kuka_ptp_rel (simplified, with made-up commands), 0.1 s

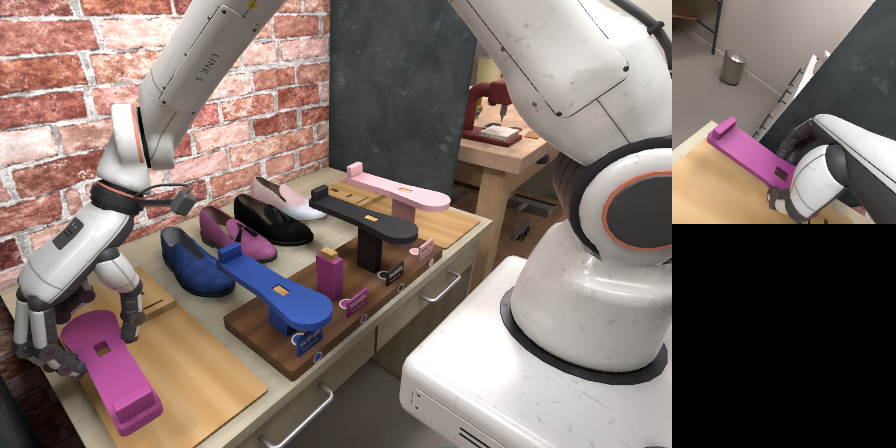R joints -26 36 99 42 48 -116, 539 379 87, -2 -1 -100, 2 100 -1, 50, tips 22 32 176, 34 102 178, 10 104 178, -14 60 80, -31 59 72. Torso joints 508. Base. Camera 28 453 495, 60 -64 -48, -73 -68 0

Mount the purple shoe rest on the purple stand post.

PTP_REL {A1 0.65, A2 -3.27, A3 2.59, A4 0.97, A5 -3.90, A6 6.77}
GRIP(35.2)
